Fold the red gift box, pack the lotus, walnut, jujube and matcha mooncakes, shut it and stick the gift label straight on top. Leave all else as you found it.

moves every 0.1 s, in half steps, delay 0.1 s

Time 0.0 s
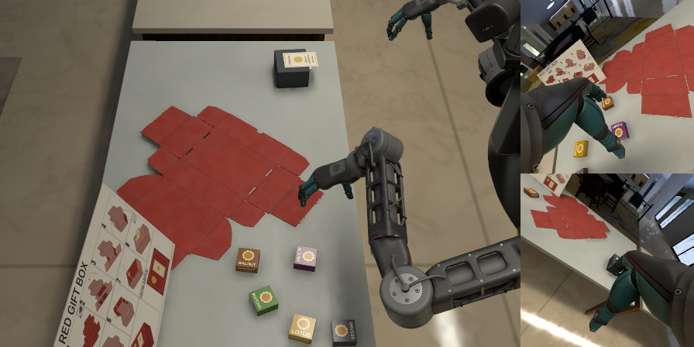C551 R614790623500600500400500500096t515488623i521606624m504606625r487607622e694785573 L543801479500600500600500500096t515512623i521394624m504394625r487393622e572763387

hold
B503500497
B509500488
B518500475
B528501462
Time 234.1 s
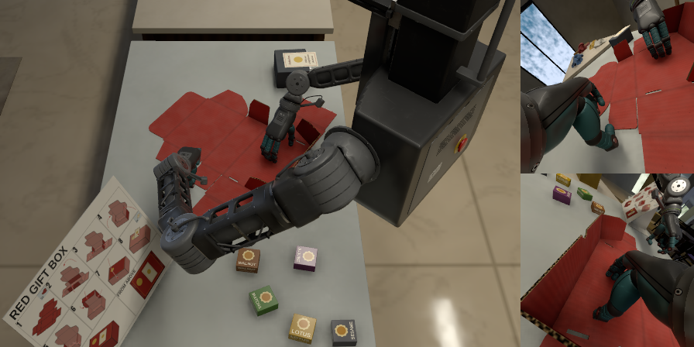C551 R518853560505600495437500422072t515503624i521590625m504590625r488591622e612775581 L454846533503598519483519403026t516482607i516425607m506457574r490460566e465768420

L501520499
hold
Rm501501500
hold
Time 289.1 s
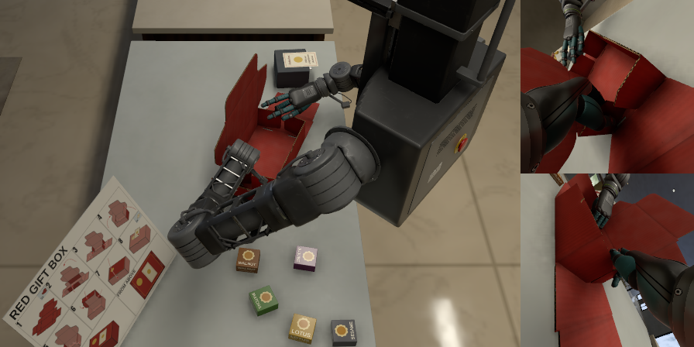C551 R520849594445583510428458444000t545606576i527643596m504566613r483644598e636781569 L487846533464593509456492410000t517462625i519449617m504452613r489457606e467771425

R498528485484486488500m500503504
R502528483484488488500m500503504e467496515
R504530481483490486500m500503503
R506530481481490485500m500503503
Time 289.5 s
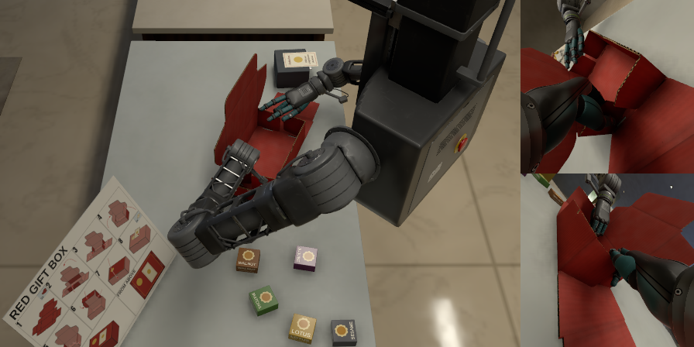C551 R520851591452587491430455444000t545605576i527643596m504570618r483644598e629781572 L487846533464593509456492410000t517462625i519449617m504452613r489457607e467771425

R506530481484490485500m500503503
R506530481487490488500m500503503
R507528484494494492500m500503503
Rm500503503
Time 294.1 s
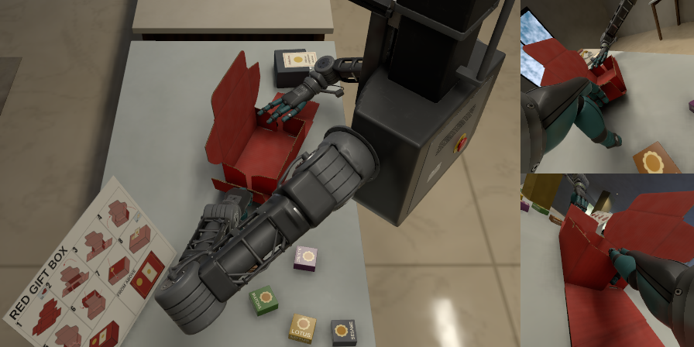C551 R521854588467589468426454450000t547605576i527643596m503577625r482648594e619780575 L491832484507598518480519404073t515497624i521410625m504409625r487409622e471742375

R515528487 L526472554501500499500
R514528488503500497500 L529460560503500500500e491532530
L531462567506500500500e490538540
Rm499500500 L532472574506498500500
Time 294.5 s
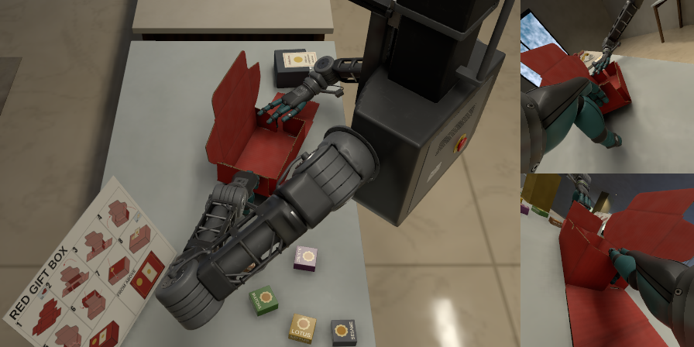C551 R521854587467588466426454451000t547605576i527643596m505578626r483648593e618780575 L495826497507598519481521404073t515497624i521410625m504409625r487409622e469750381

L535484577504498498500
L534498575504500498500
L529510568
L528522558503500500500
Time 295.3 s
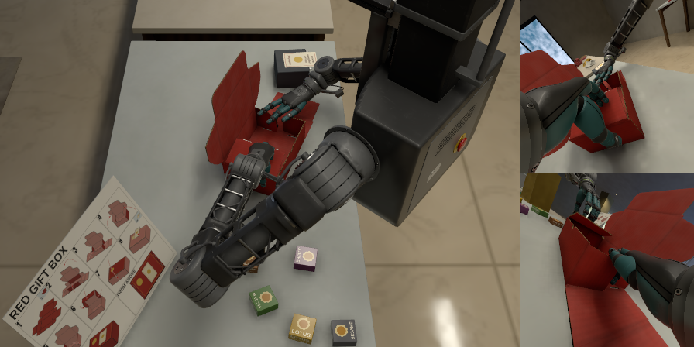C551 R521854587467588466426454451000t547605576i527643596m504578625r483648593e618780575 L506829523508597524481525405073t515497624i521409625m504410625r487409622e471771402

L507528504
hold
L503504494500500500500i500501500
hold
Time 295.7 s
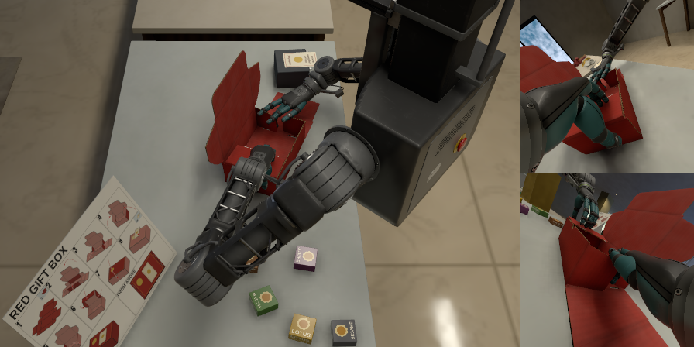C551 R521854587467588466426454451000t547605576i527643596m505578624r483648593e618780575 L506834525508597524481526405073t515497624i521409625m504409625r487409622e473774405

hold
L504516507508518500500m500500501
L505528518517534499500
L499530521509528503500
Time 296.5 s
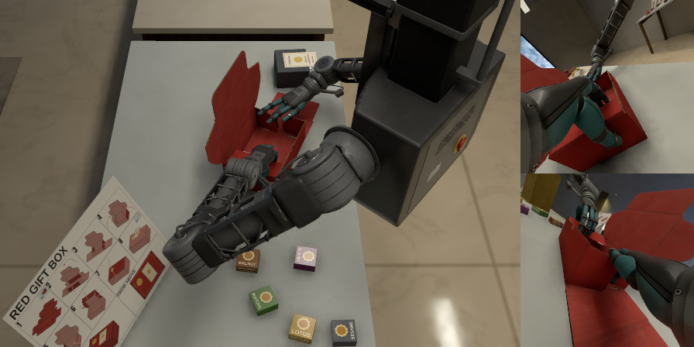C551 R521854587467588466426454451000t547605576i527643596m505578624r483648593e618780575 L507839530510596527465529411073t515497624i521410625m504409626r487409622e466769415

L504504496499500501500i500499500
hold
hold
L504506496497500497500t500497500i500504500r500504500
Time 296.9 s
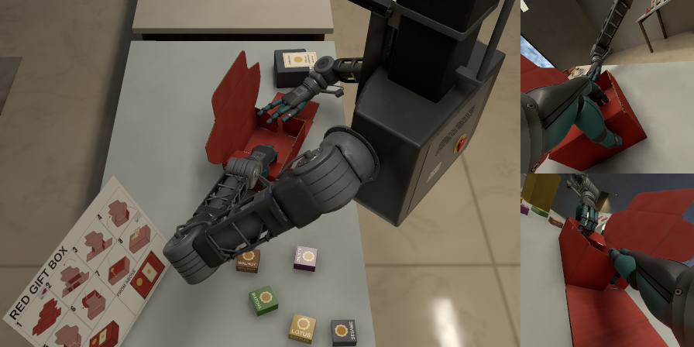C551 R521854587467588466426454451000t547605576i527643596m505578624r483648593e618780575 L507839530510596526465528411073t515497624i521409625m504409626r487409622e467770415

L503508494494500497500t500495500i500506500r500505500
L503508491494500497500i500506500r500505500
L501510490493500496500t500493500m500503499r500504500
L500512489491500497500r500502500
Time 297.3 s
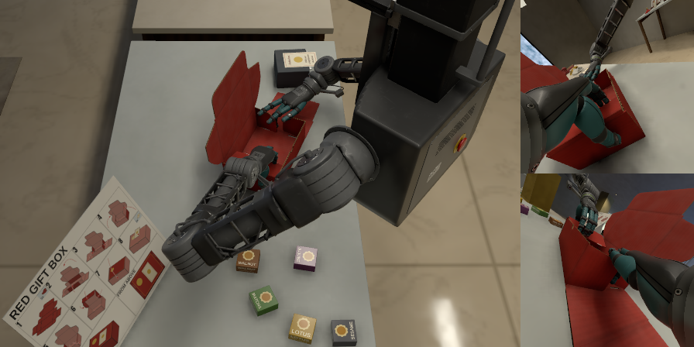C551 R521854587467588466426454451000t547605576i527643596m505578624r483648593e618780575 L507840529512597523465526410069t515494624i521412625m504409626r487414622e466769416

L500512489491500497500t500494500i500506500m500506499r500504500
L501512490493500496500t500495500i500507500m500505500r500502500
L501512490493502496500t500495500i500507500m500505500r500502500
L501510490493502496500t500495500i500506500m500505500r500502500
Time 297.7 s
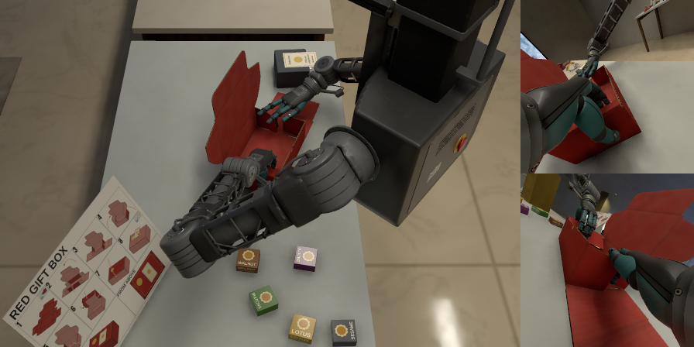C551 R521854587467588466426454451000t547605576i527643596m505578624r483648593e618780575 L506842528514597518465522409058t515488624i521416625m504414625r487416622e465768417

L500510489493500496500i500506500m500505500r500501500
L501510490493500496500t500496500i500506500m500505500r500501500
L501508490494500497500t500495500i500506500r500501500
L503504491496500499500t500495500i500506500m500504500
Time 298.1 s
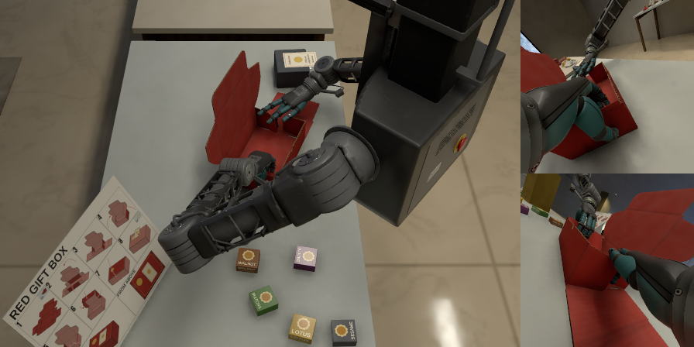C551 R521854587467588466426454451000t547605576i527643596m505578624r483648593e618780575 L506844527517598513465518408050t515483624i521420625m504418625r487417622e464766419

Li500506500m500504500r500501500
Lt500496499i500506499m500505499
L504502496t500496499i500506499r500501500
Lt500495499m500504500
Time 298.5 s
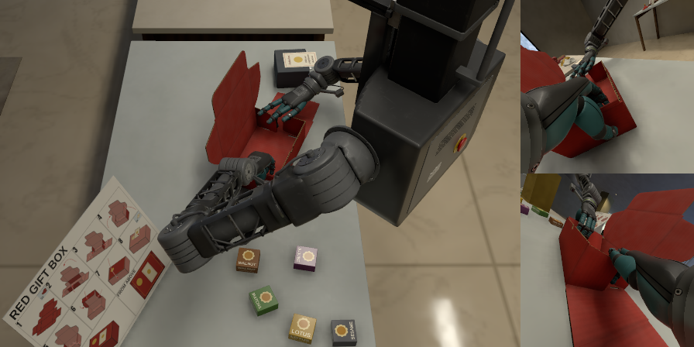C551 R521854587467588466426454451000t547605576i527643596m505578624r483648593e618780575 L506844526517598512465517408043t515480624i521424625m504422625r488418622e464766419

L503504494t501494499i500505500r500501500
L501506493497502497500t501493499i500505500r500501500
L501508493493502496500t501491499i500506500m500503500r500502500
L500510492490500496500t501491499i500507499m500504499
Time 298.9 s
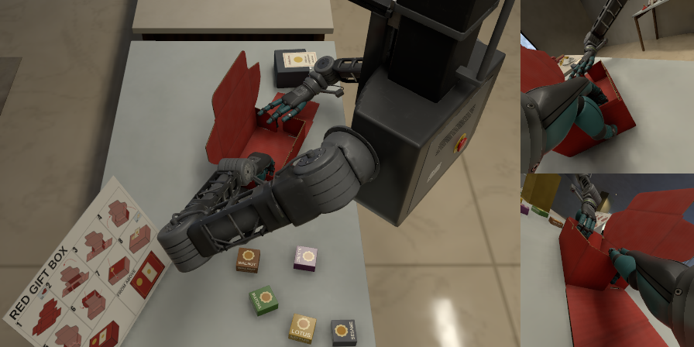C551 R521854587467588466426454451000t547605576i527643596m505578624r483648593e618780575 L506845526517598511465517408038t515478624i521426625m504424625r488419622e463766420

L501512490491500495500t500491498i499508498m500505499r500502500e495494512
L501516487491500495500t500490498i499509498m500505499r500502500e495494512
L501516487490500496500t500490498m500505499r500502500
L501516487491500497500t500490498i500509498m500505499r500502500
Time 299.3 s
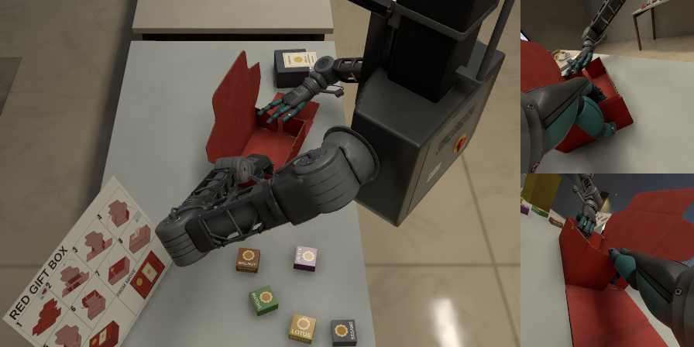C551 R521854587467588466426454451000t547605576i527643596m505578624r483648593e618780575 L505846525521598504465512407029t516472623i521429625m504427624r488422622e462764422

L501516487494502497500t501491498i500510498m500505499r500503500
Lt500490498i500511498m500505499
L503512491496500499500t500490498i500511498m501505500r500503499
Lt500489497m501505499r500503499
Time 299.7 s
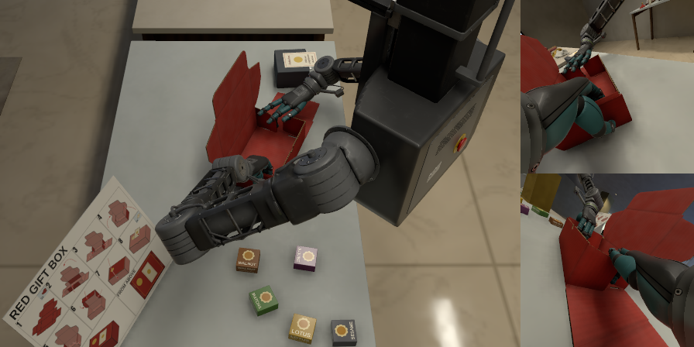C551 R521854587467588466426454451000t547605576i527643596m505578624r483648593e618780575 L505847524522597502465510407024t516469622i521432625m504430624r488424622e462764423

Lt500487496i499512497m500506499r500503500
Lt500486496i499512497r500502500
Lt500485496i499513497m500506499r500502500
Lt500484495i500513496r500503500
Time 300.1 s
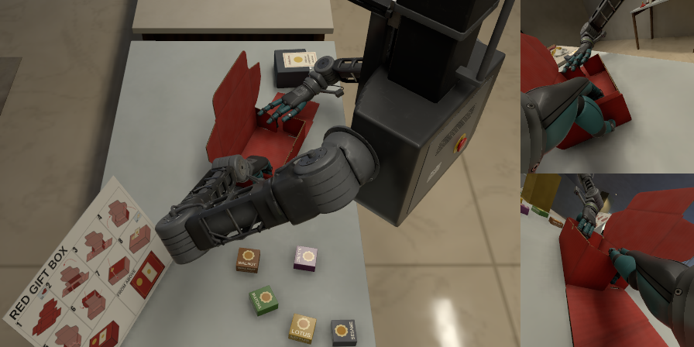C551 R521854587467588466426454451000t547605576i527643596m505578624r483648593e618780575 L505847524523597501465509407020t516468622i521434625m504432624r488428621e462764423

L504508493t501483495i500514496m500506499
Lt501482494i499515495m500507498r500503500
Lt501481493r500503500
L505508494t501480493i499516495m501508498r500503500
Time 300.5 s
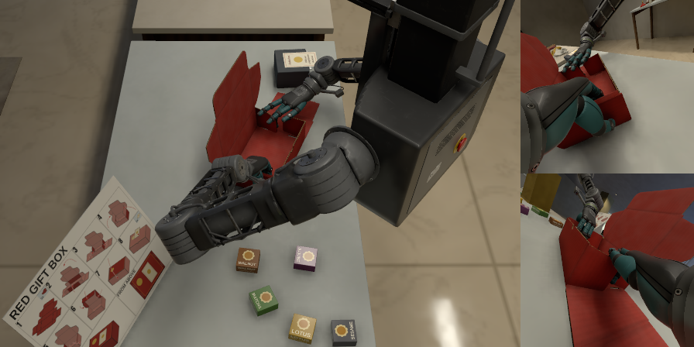C551 R521854587467588466426454451000t547605576i527643596m505578624r483648593e618780575 L505847524523597500465508407017t516466622i521435625m504434624r488431621e462764423

Lt501479493i500517495r500503499
Lt501478492i500517494m500508497r500504499
hold
Lt501477490i499518493m500508497
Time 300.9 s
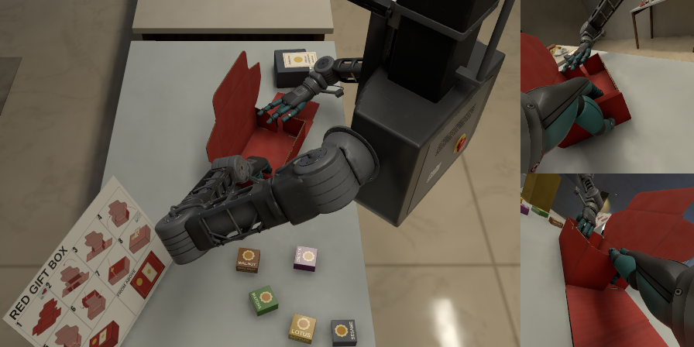C551 R521854587467588466426454451000t547605576i527643596m505578624r483648593e618780575 L504848523522597500465508407014t516465622i521437625m504435624r488434621e462764423

hold
L506508497498500496500
L504512498495500485500
L503514500492500476500i499518493r500503500
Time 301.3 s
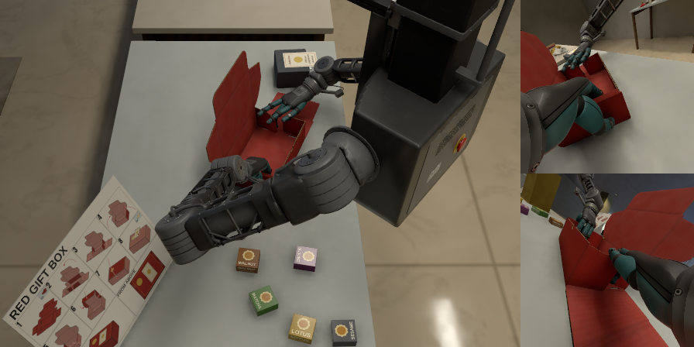C551 R521854587467588466426454451000t547605576i527643596m505578624r483648593e618780575 L504848523525597499465508407012t517463621i522438624m504436624r488435621e462764423

L503516500489500474500
Rm499500501 L504518501489500474500
L504520501491498475500t499480492i498515494r500503499
L506518500494498480500t502477490i498513495m500503499
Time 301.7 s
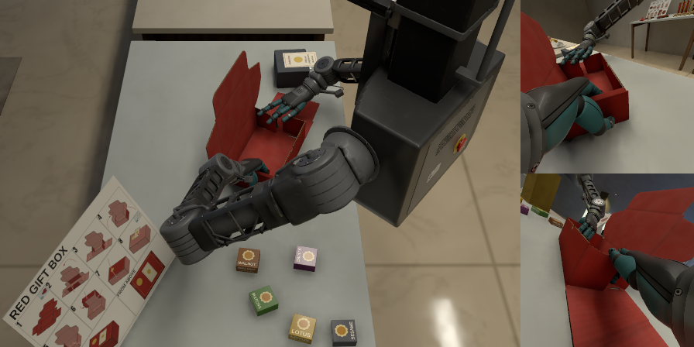C551 R521854587467588466426454451000t547605576i527643596m505578625r483648593e618780575 L504849523540591493466507406008t517462621i522441624m504439623r488437621e464767425

Lr500502500
L508518497499498499500
L508514497505498513500r500502500
L511508497509498522500r500503500e486480495
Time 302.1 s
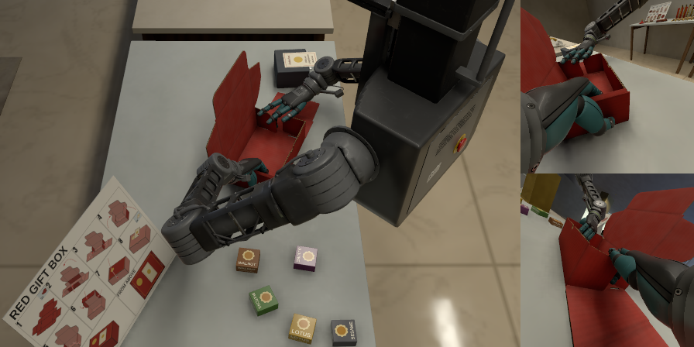C551 R521854587467588466426454451000t547605576i527643596m504578625r483648593e618780575 L504849523543590491466507406008t517463621i521442624m504440622r487439621e465768426

L514504497512498528500
L514502499512498525500t501479491r501503499
L511502502
L509504503503500503500
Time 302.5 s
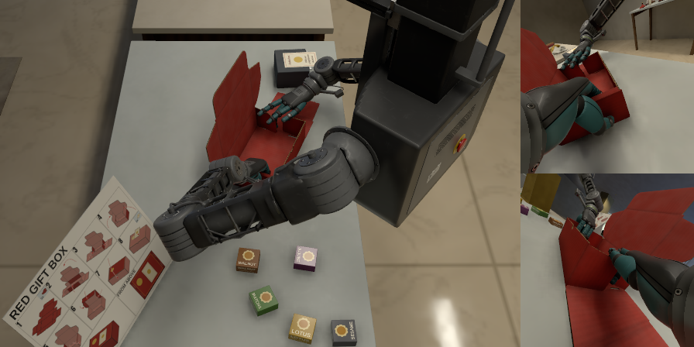C551 R521854587467588466426454451000t547605576i527643596m504578625r483648593e618780575 L504849523524597499465508407005t517461621i521442624m504440622r488440621e461763424

L509504503r500503499
hold
R515514492 Lm500503499
R515488492
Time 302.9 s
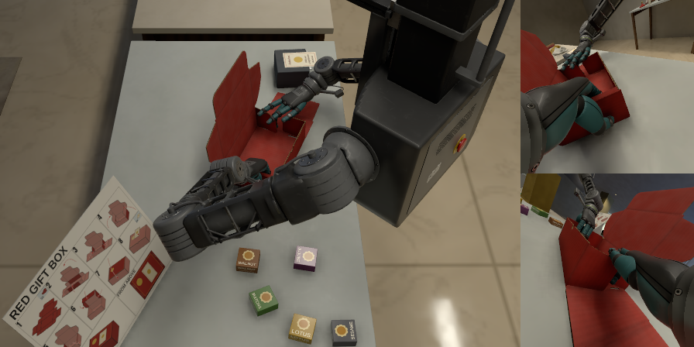C551 R521854587467588466426454451000t547605576i527643596m504578625r483648593e618780575 L504849523524597499465508407005t517461621i521442624m504440622r488440621e461763424

R512458492 Lt503477490i500515494m500505499
R504428498e540468521 Li499516494m501507498r500504499
R499418501e538462524 L499506501498498496500t503478490i499518493m501508498
R500424500 L499510501494498486500r500505498
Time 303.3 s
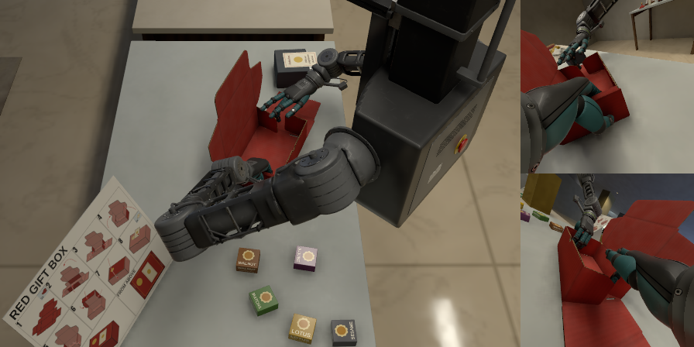C551 R523843586468589468425456450000t551601580i527643596m504578625r482645597e625777578 L505848523525597499465508407004t517459621i520441624m504440623r487440621e461763425

R501436501503496500500 L496514502491500478500
R503448508503492500500 L494516500489500474500
R505456518504486498500 L496518499489498474500
R507460528507478498500 L497522497489498476500t502476489m500506498r501502500
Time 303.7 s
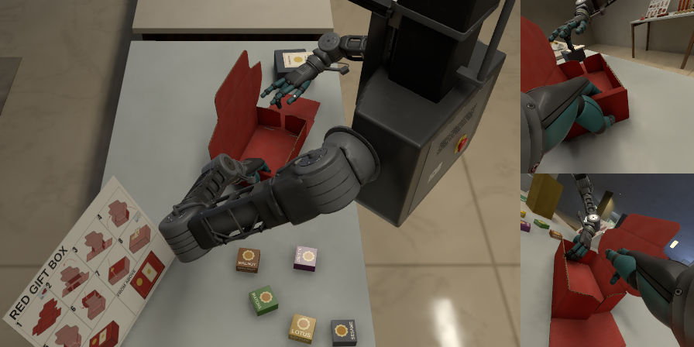C551 R523831587469590468427456448000t551601580i527643596m504578625r482645597e630770582 L505849523538592494466508406003t518460621i522442624m505441623r487441620e463766426

R510464536510472498500 L498522496491498481500t501476488i499516493m500505498
R514470538513472498500 L498522493
R515476536511474497500 L500522489497498497500r500503499
R517484535508480497500 L501516487500498511500e493490496
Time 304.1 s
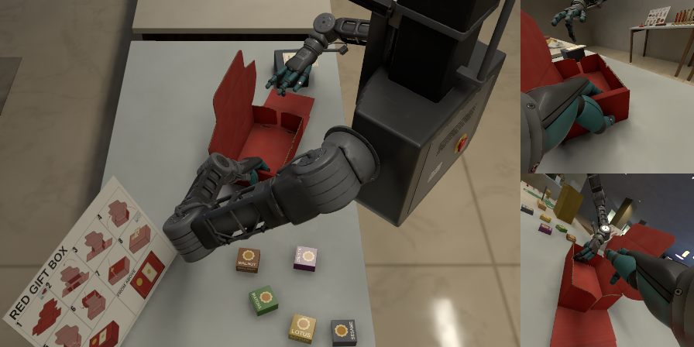C551 R526823595477593470439462430000t551601580i527643596m504578625r482645597e625766586 L505849525545589492466509406003t519460621i523442625m504442623r488442621e465768427

R519494529508488497500 L504512487505498521500e483476495
R528506520507494496500 L505508488509498528500e481472494
R536518517507500496500 L502504489509502525500e486476498
R542528517506502497500 L494506492505508515500e493486502
